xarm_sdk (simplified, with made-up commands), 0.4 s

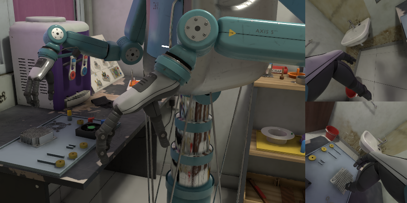R 448 -226 856, -1 -1 -100, 73 68 -1, 57, tips 15 11 125, 24 83 126, 7 83 125. L 350 340 921, 0 0 -100, -100 0 0, 96, tips 15 12 123, 21 -106 124, 4 -106 125. Base. Camera 533 788 1163, -41 -86 -31, -90 43 2
right.set_servo_cartesian([448.0, -226.0, 855.9, -179.4, 0.0, 132.9])
right.set_gripper_position(509)
right.move_thumb(15.2, 10.8, 124.7)
right.move_index(23.6, 83.2, 125.9)
right.move_middle(6.6, 83.4, 125.3)
left.set_servo_cartesian([350.2, 340.0, 921.3, -180.0, 0.0, -90.0])
left.set_gripper_position(850)
left.move_thumb(15.2, 12.0, 123.1)
left.move_index(21.2, -105.6, 124.2)
left.move_middle(4.1, -106.2, 125.3)
base.move(0.0, 0.0, 0.0)

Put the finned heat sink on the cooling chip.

right.set_servo_cartesian([472.7, -221.7, 798.5, -179.6, -0.2, 128.0])
right.set_gripper_position(850)
right.move_thumb(15.2, -12.8, 122.9)
right.move_index(23.7, 106.3, 124.2)
right.move_middle(6.6, 105.9, 125.5)
left.set_servo_cartesian([350.3, 340.0, 921.3, -180.0, 0.0, -90.0])
base.move(-0.1, 0.1, 0.0)
